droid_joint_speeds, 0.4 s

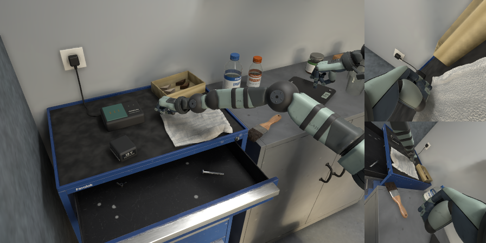R joints 148 26 71 125 51 -1 -14, 428 -4 282, 15 9 -98, 85 49 18, 0, tips 18 37 68, 15 40 105, 5 36 62, -8 34 56. L joints 109 7 -28 52 0 4 26, 750 457 135, 41 22 -89, -78 -42 -46, 0, tips 18 -37 67, 14 -41 105, 5 -36 62, -8 -34 56. Torso joints 701. Camera -87 864 806, 68 -41 -61, -51 -86 0

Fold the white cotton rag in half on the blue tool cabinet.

[0.00, 0.00, 0.00, 0.00, 0.00, 0.00, 0.00, 1.00, 0.000, 0.000, 0.000, 0.000, 0.000, 0.000, 0.000, 0.000, 0.000, 0.000, 0.000, 0.000, -0.03, 0.02, 0.00, -0.05, 0.00, -0.02, 0.00, 1.00, 0.000, 0.000, 0.000, 0.001, 0.001, -0.002, 0.000, 0.000, 0.000, 0.000, 0.000, 0.000, 0.000]
